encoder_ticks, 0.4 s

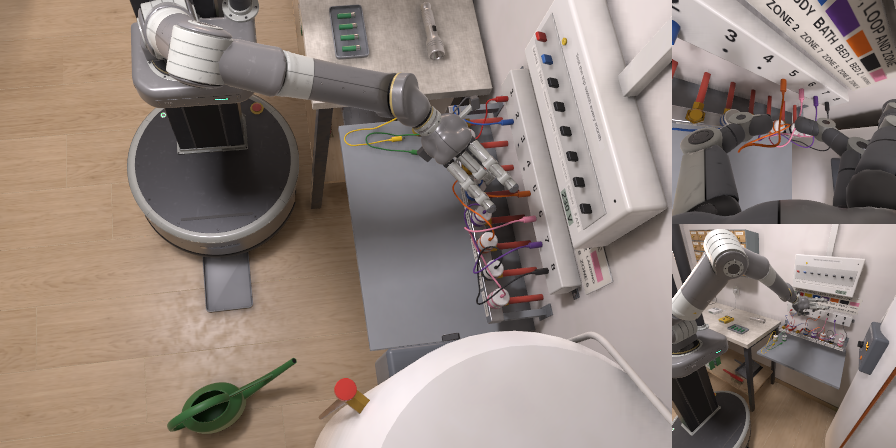R joints -12 42 64 104 74 -32 -41, 452 656 312, 42 73 -54, 79 0 62, 26, tips 0 -26 158, 30 124 157, 0 24 160, -30 124 157. Torso joints 735. Base. Camera 955 190 1597, -30 9 -95, 11 99 6
1911,2522,2771,3229,2885,1689,1586,26,0,-26,158,30,124,157,0,24,160,-30,124,157,735,0,0,2048

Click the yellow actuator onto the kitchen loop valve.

1911,2488,2766,3239,2951,1684,1576,37,0,-34,159,30,124,157,0,32,161,-30,124,158,736,0,0,2048
